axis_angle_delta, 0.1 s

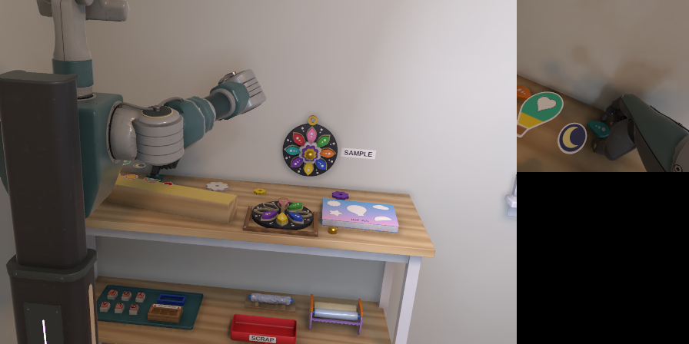R 640 4 24, -1 35 -94, 100 -2 -2, 24, tips 15 20 124, 15 74 126, 7 44 75, -10 41 66, -22 39 59. Base. Camera -943 -445 639, 94 7 -34, 9 -99 5

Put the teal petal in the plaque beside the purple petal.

position: 0.0 0.1 -0.6; gripper: 2.4; thumb: 0.0 0.1 0.0; index: 0.0 -0.1 0.0; middle: 0.0 0.0 0.0; ring: 0.0 0.0 -0.1; little: 0.0 0.0 0.0
